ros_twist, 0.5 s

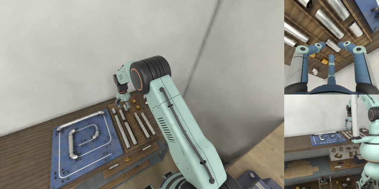R 578 49 873, 1 2 -100, 97 23 2, 40, tips 0 -28 146, 24 14 147, -24 14 147. Base. Camera 45 173 1528, 63 -32 -71, -45 -89 0

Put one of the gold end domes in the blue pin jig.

twist: {linear: {x: 0.074, y: -0.164, z: -0.030}, angular: {x: -0.03, y: 0.04, z: -0.37}}
gripper: {position: 0.040}
thumb: {thumb_x: 0.000, thumb_y: 0.000, thumb_z: 0.000}
index: {index_x: 0.000, index_y: 0.000, index_z: 0.000}
middle: {middle_x: 0.000, middle_y: 0.000, middle_z: 0.000}
cmd_vel: {linear: {x: 0.000, y: 0.000}, angular: {z: 0.000}}
